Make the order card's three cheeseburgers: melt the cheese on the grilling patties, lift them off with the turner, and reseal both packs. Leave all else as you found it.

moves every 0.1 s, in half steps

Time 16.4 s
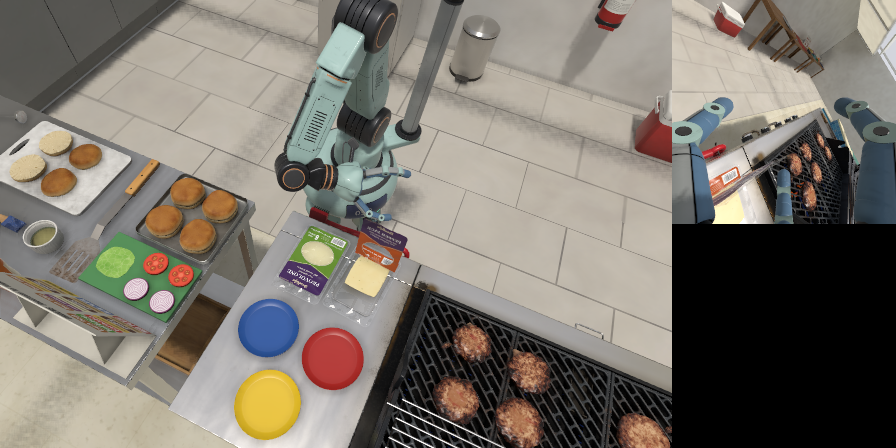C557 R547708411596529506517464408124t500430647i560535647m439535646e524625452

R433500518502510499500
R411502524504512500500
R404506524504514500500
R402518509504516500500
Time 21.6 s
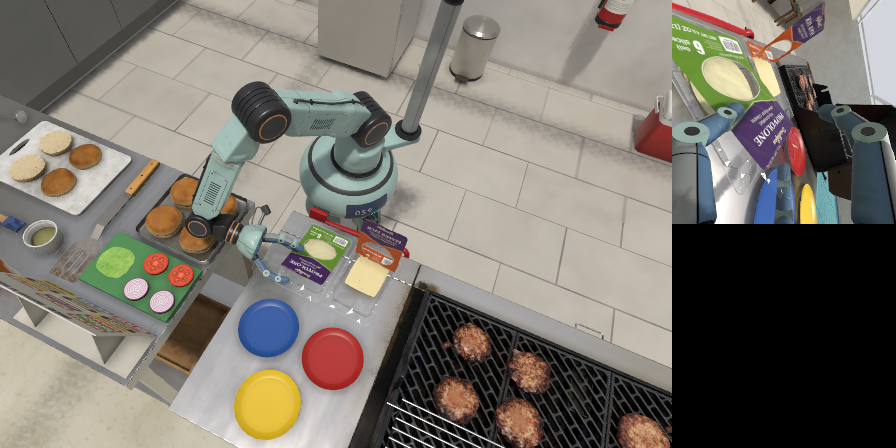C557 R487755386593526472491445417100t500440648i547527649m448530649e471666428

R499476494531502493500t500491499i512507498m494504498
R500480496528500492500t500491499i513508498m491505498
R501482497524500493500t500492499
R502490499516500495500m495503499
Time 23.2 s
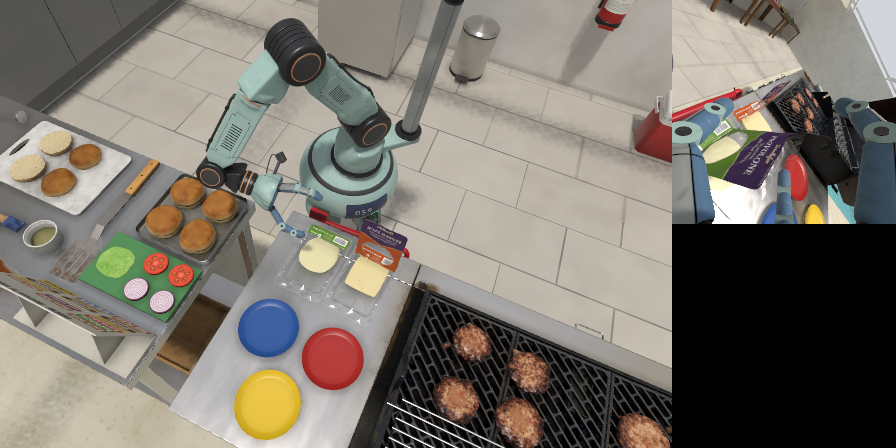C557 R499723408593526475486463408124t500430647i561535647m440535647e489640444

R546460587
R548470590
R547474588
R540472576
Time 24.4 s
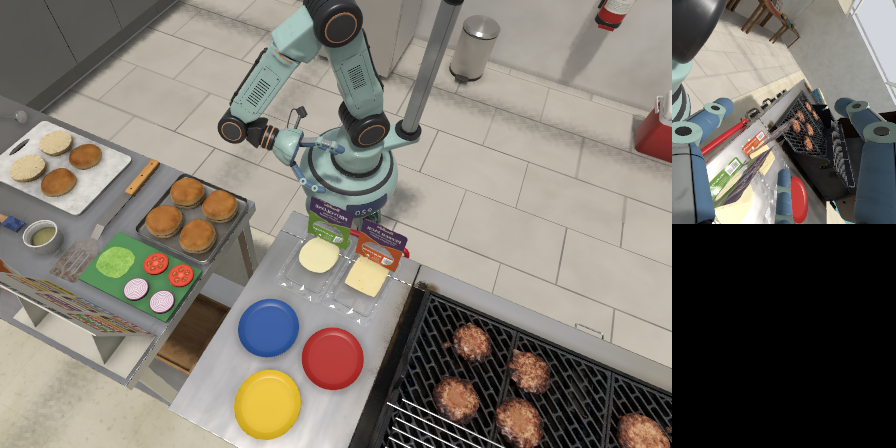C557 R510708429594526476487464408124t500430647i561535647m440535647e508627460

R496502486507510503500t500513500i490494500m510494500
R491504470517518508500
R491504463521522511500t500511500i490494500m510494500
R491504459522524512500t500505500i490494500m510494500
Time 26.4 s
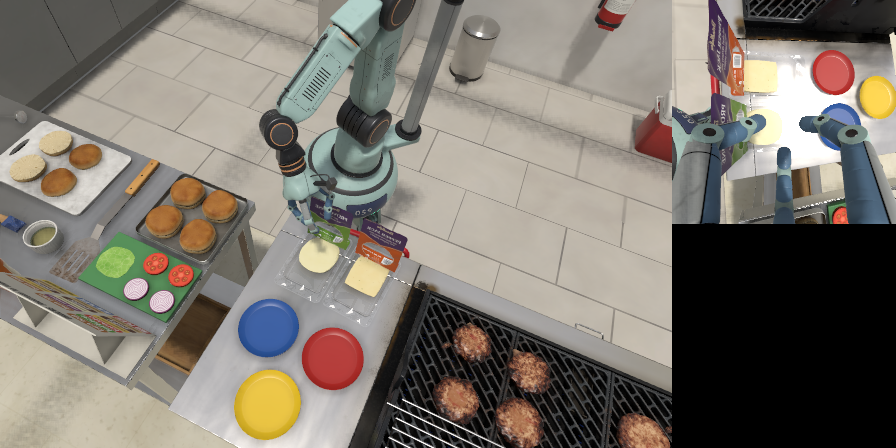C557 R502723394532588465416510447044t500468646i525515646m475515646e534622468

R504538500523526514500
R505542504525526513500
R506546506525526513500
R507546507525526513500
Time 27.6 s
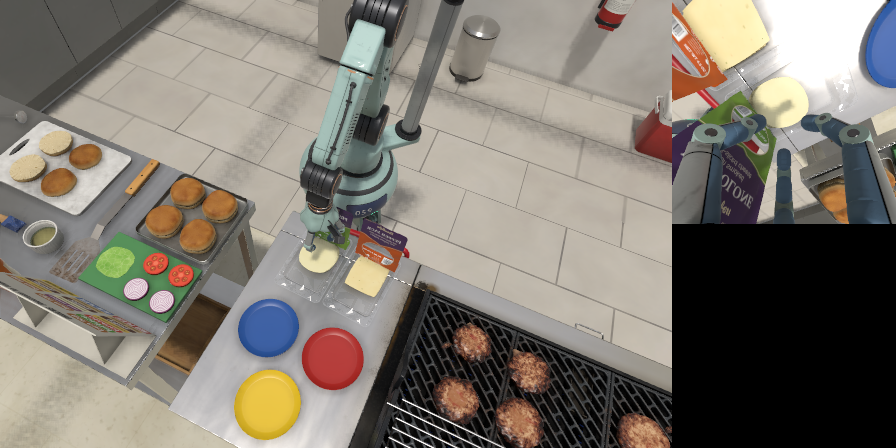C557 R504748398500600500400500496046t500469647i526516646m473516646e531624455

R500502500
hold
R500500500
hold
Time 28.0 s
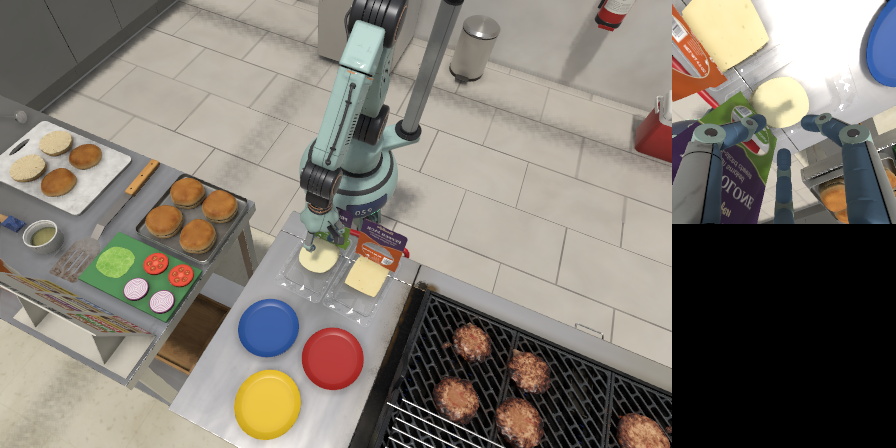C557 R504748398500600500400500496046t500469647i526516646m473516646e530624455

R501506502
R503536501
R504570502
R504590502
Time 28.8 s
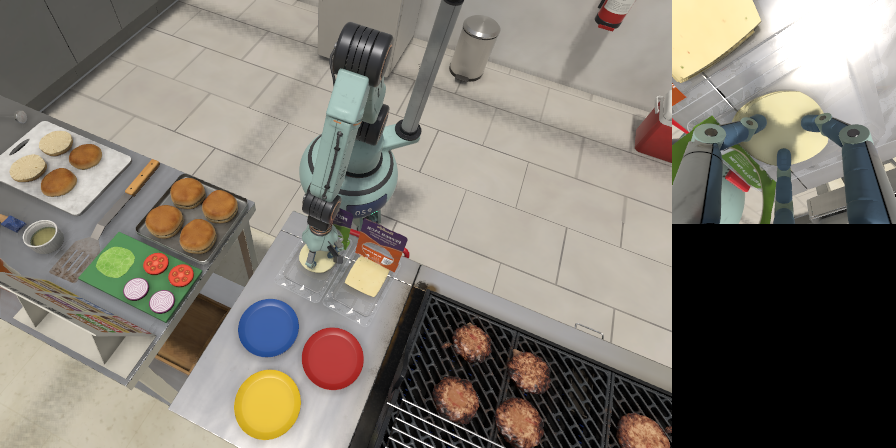C557 R505773399500600501400500496046t500469647i526516646m473515646e523632435

hold
hold
hold
Rt500511501i491494501m509494501
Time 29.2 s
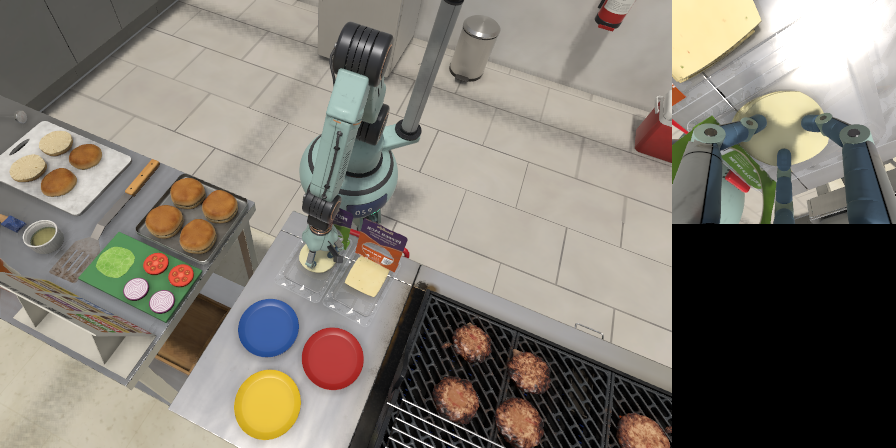C557 R505773399500600500400500496046t500469646i526516646m473516646e523632434

hold
Rt500504500i490494500m507496500
R500510500t500506498i493496498m507496498
Rt500510496i489494495m512493495
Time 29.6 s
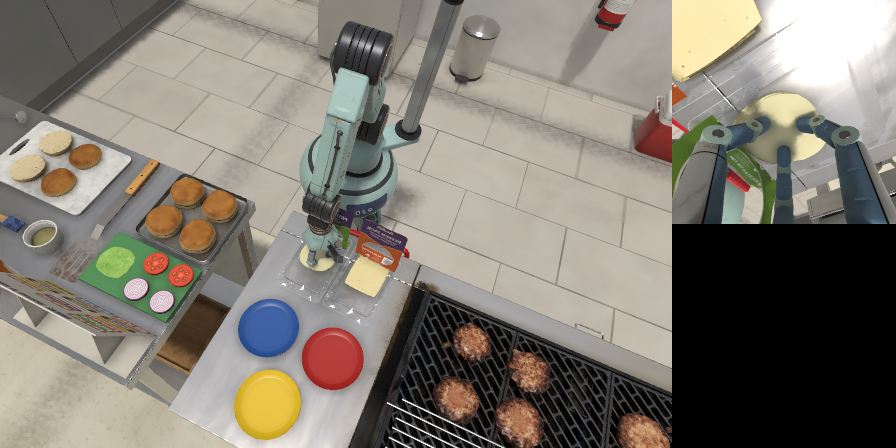C557 R505772399500600500400500496034t500475647i521512647m477513647e523632435

Rt500513496i486492494m515492494
hold
R500506500m508495497
Rt500506498m505497498
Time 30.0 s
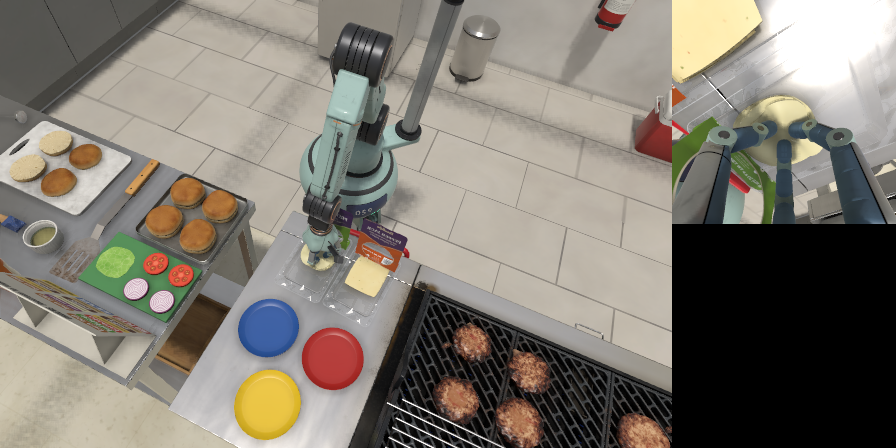C557 R505773399500600500400500496014t500483645i512507644m488507643e523632434

hold
R498502501
Rm504497498
Rt500505499m504497499
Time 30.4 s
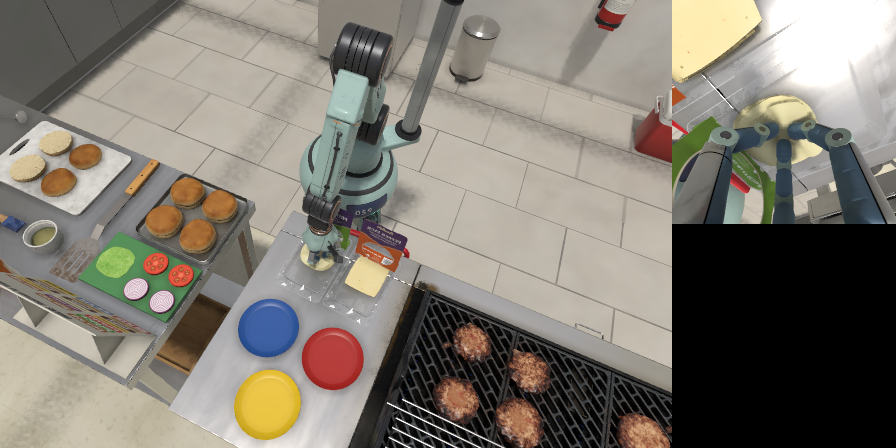C557 R505773399500600500400500496011t500485644i511507644m489506643e523632434

Rt500504499i495497498
Rt500504499m504498499
R500502500t500504499i495497498m505497498
Rt500504499i495497498
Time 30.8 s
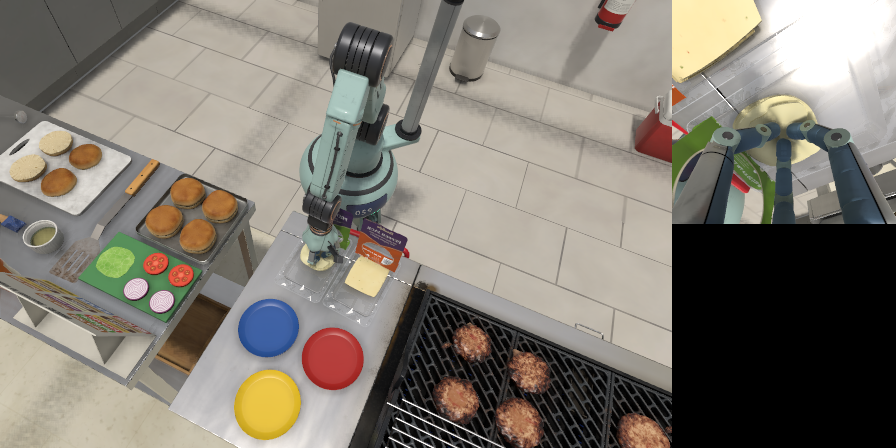C557 R505773399500600500400500496009t500487644i510506643m489506644e523632434

Rt500504499
R500490500i494497498m506497498
R498472501t500504498
R495448496t500504499i495497498
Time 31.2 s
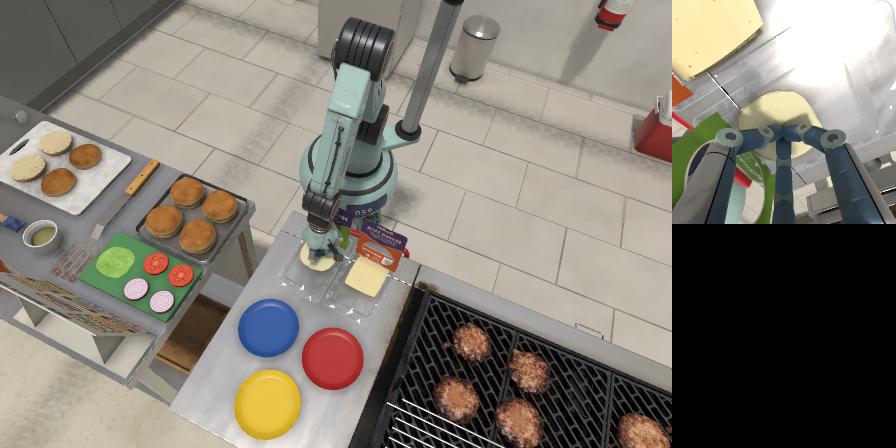C557 R505769399500600500400500496001t500490643i506504642m493504642e524631437

R492424486i497498499m503498499
R490416480t500503500
R490422480t500499503i502502504m498502504
R492446486i502501504m498502504
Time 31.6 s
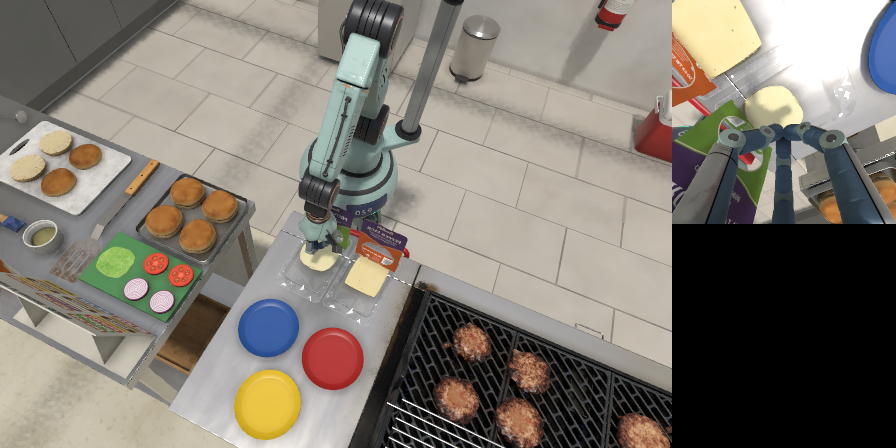C557 R503752395500600500400500496002t500490645i507504645m492504645e528626449

R496476493t500501502i501501503m499501503
R499494498t500503501i497498501m503499501
Rt500504500i496498500m504498500
Rt500505500i496497500m504497500
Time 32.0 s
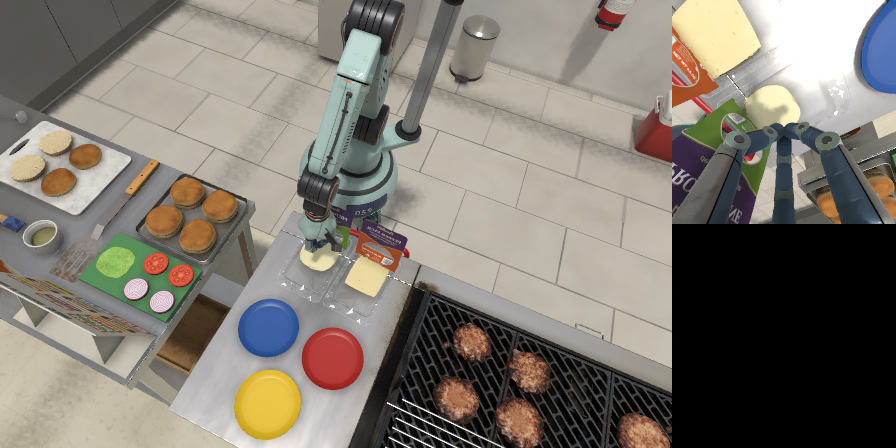C557 R503750394500600500400500496001t500492647i507504647m493504647e529625450

Rt500503499i496498498m503498498
R501500502t500504498i494497497m505497497
R506496513t500498499i500500498m500500498
R510492524t500486500i511506500m489506500
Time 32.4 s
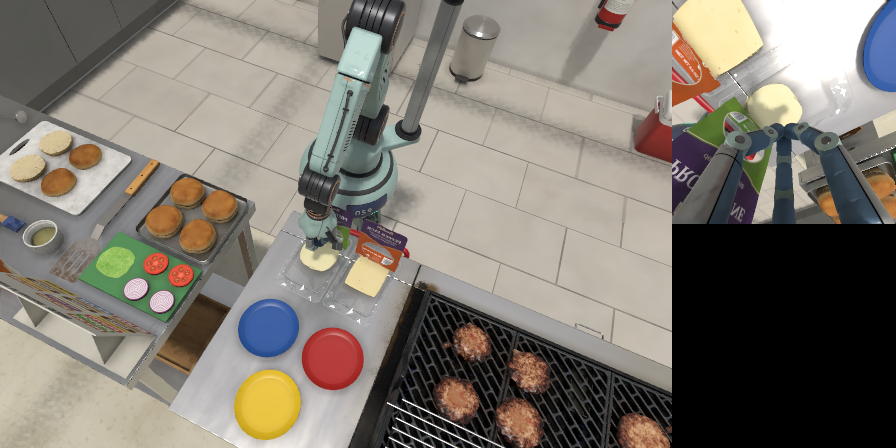C557 R504750396500600500400500496001t500492647i507504647m492504647e529625451

R509494523t500483500i519511500m482511500
R505498511t500480500i519511500m482511500
hold
Rm494503500
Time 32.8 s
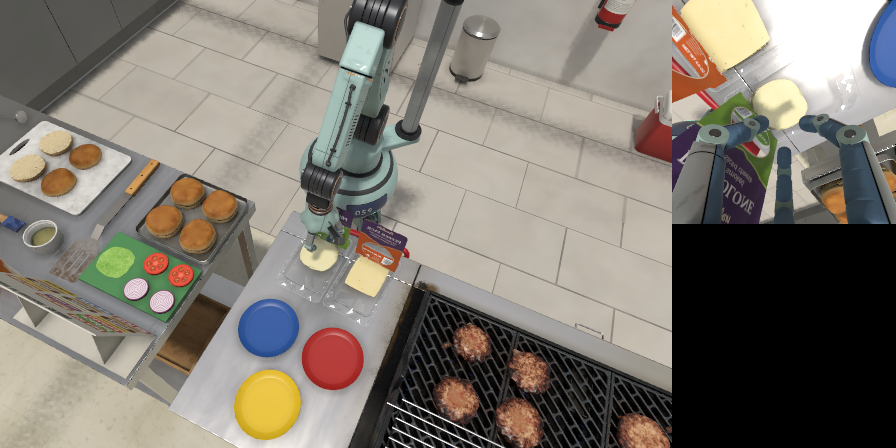C557 R505749398500600500400500496042t500471647i525515647m475515646e530624454

Rt500497500
hold
hold
hold
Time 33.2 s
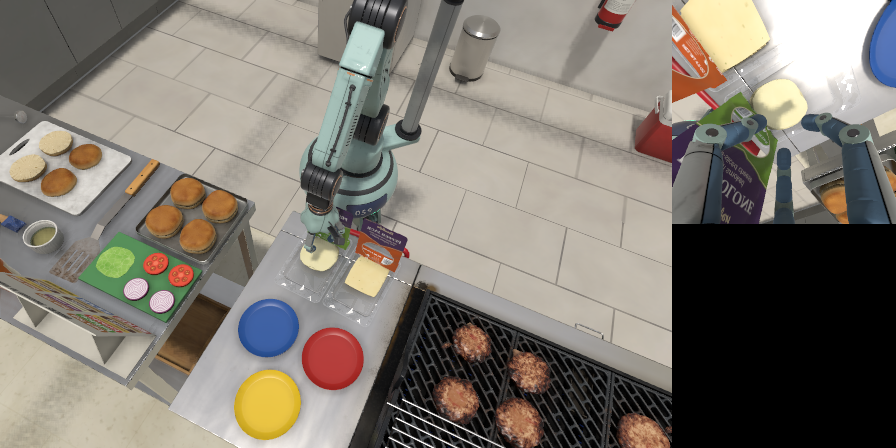C557 R505749398500600500400500496046t500469647i527516647m474515647e530624454

hold
R502534503
R504570507
R503588505
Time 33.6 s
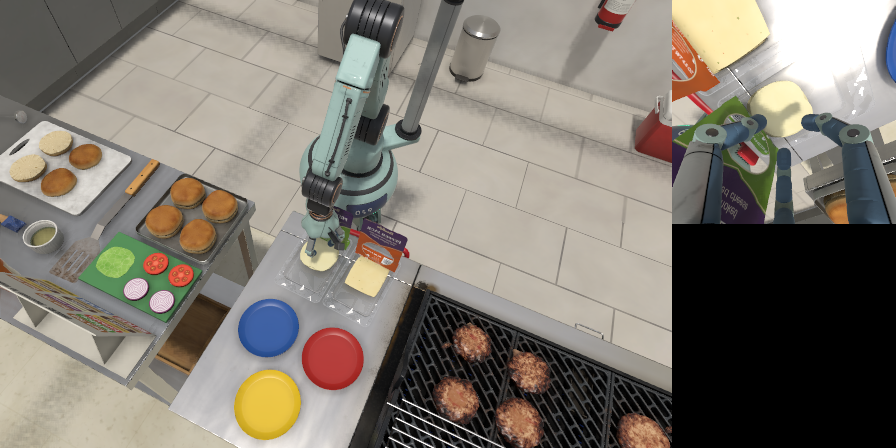C557 R505759399500600500400500496046t500469647i527516647m474515647e528626449

R503590505
R503576505
R502550503
R498526501
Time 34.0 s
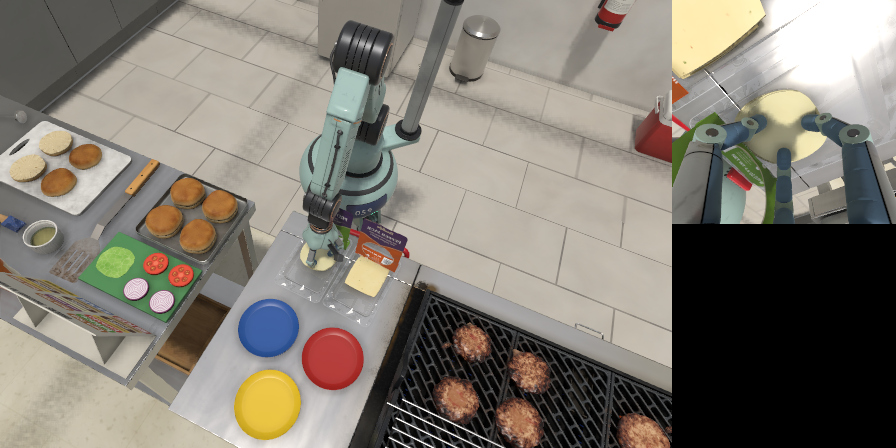C557 R505772400500600500400500496045t500469647i527516646m474515646e523632435

hold
R500508500
R500508500m499501501
Rt500506500i496498501m504498501
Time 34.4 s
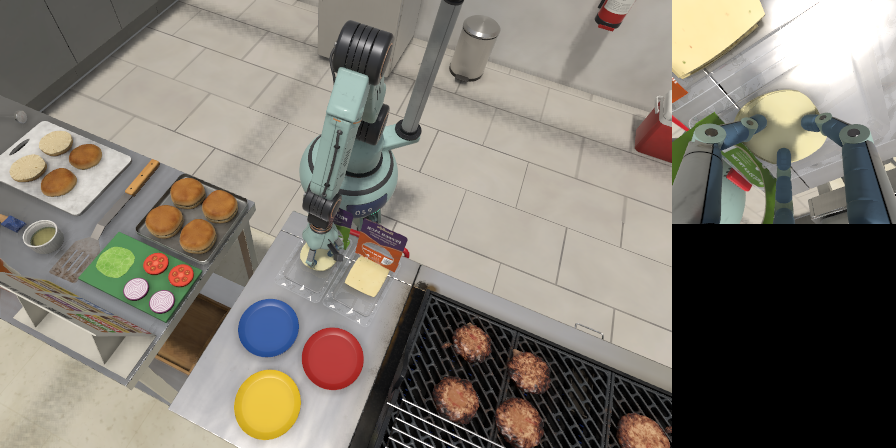C557 R505773400500600500400500496045t500469647i527515646m474515646e523632435

Rt500512500i490495501m510495501
R500506500t500512500i490494500
Rt500503499i497498499m503498499
Rt500507497i491495496m510494496
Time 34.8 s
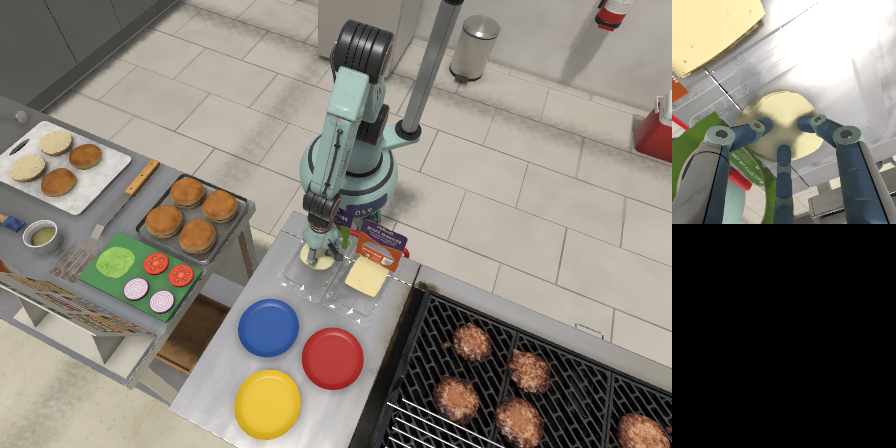C557 R505772400499600500400499496035t500476647i523513647m477513647e523632435

Rt500510496i487492494m514492494
R500506500499500498500t500511496i485492494m515491494
hold
R499502498t500505498i495497498
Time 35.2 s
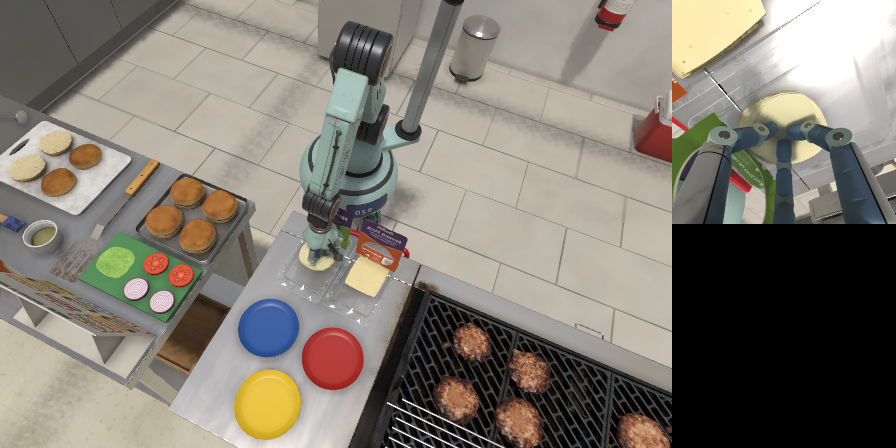C557 R505773400500600500400500496010t500484644i509506641m489506643e523632435

Rm504498499
Rt500504499
Ri499499500
Rt500504499
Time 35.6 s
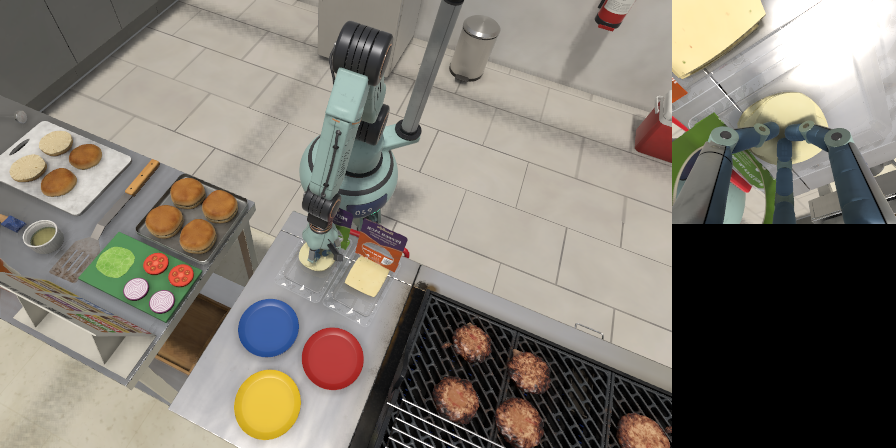C557 R505773400500600500400500496008t500485644i509505641m490507643e523632435

Rt500504499i498499500m504497498
R499496498
R499480498t500504499
R498460497t500504499i498499500
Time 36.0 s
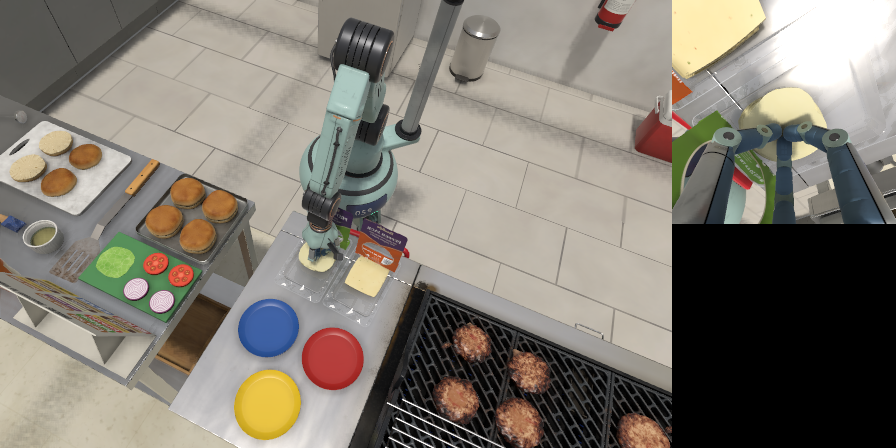C557 R505770400500600500400500496003t500489643i507504642m493504642e523631436

R494434490m503498499
R490416483t500502500i498499500
R490418483t500498504i503502505m496502505
R491434485m497502505
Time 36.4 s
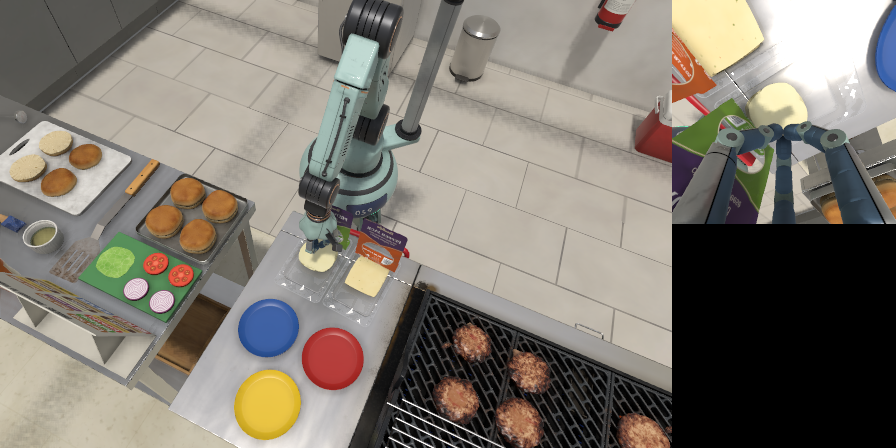C557 R503754397500600499400500496004t500489645i508504644m491505644e528626448

R494462490t500500503i502502504
R498486497t500504500i497499501m502499501
Rt500506500i496498500m504498500
Rt500506500i495497500m505497500
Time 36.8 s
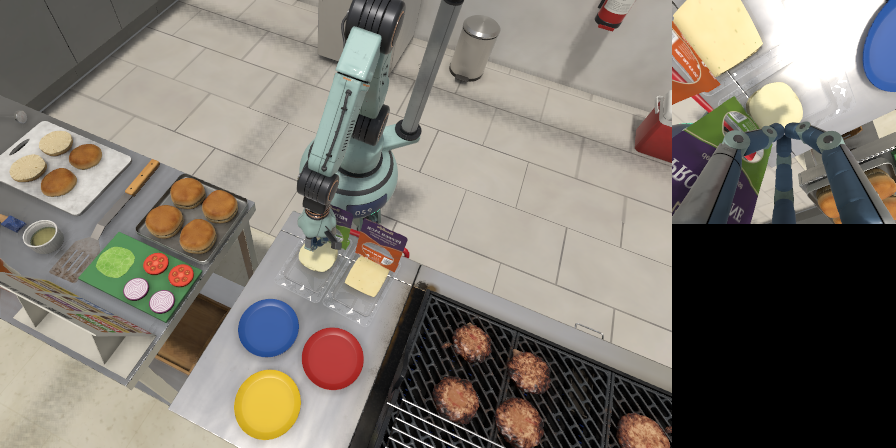C557 R503750396500600500400500496001t500492647i508505647m492505647e529625451

Ri496497500m505497500
R501500502t500501499i499499499m501499499
R507496512t500495499i503501499m497502499
R512492523t500485499i512507499m488507499
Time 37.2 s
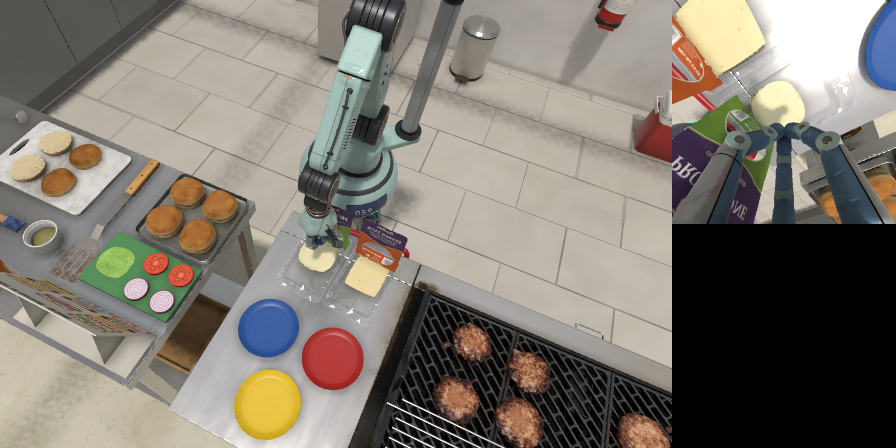C557 R504750397500600500400500496003t500490647i508505647m492505647e529625452

R510494520t500481500i518510500m482510500
R505498511t500481500i517510500m483510500
R501500502
hold
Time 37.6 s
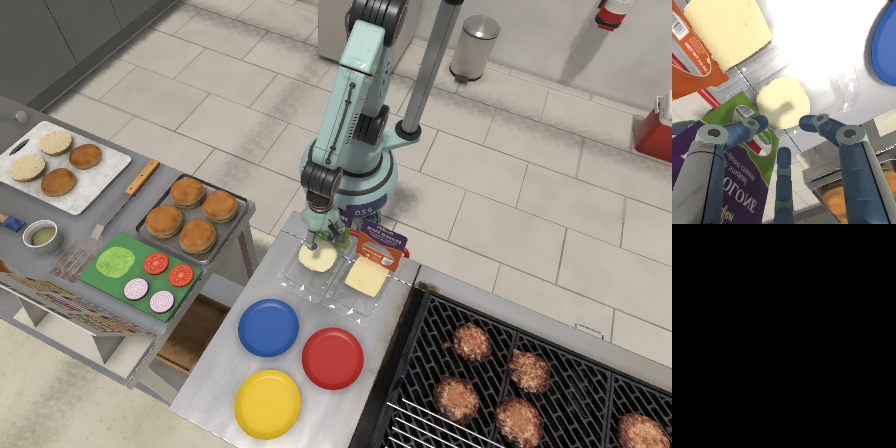C557 R505749399500600499400500496043t500470647i525515647m474515647e531624455

Rm498501500
hold
hold
hold
